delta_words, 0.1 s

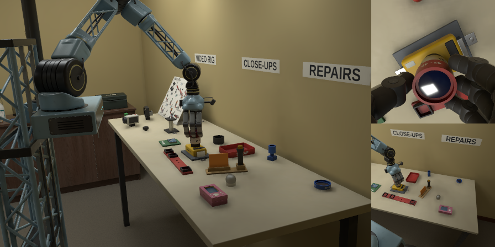R 19 447 1698, 0 100 0, -18 0 -98, 50, tips 0 -36 176, 30 28 177, 0 38 179, -30 29 177. Base. Camera 564, -1 23 97, 100 6 0

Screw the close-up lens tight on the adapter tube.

R near 1 tipaway 0 close 1t500499500i500500500r500500500 B500500500
